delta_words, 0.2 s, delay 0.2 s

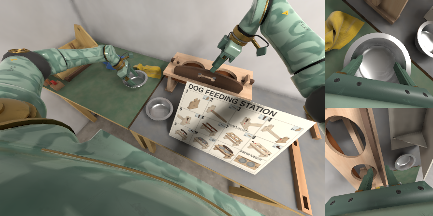R 230 306 412, -24 96 11, -43 0 -90, 34. L -172 492 527, 50 87 4, 8 0 -100, 89. Base. Camera 574, 0 84 54, 100 0 0

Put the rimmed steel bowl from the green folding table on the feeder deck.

R up 34 tipaway 0 L right 28 up 44 away 7 tipaway 0 open 5 B500500500
